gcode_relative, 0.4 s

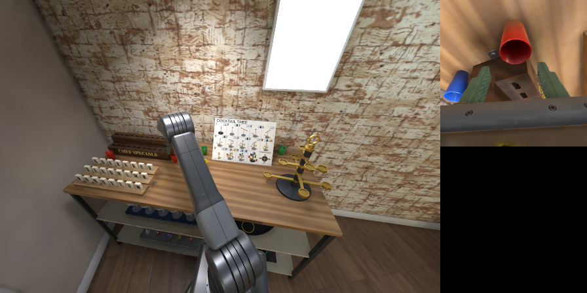R 672 460 879, 12 32 -94, -94 34 0, 65. Base. Head 9 36. Camera -81 15 1487, 80 12 -58, 15 -99 0

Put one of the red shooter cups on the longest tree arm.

G91 G1 X-6.2 Y-4.2 Z-19.8 A0.0 B0.0 C0.0 S57.8
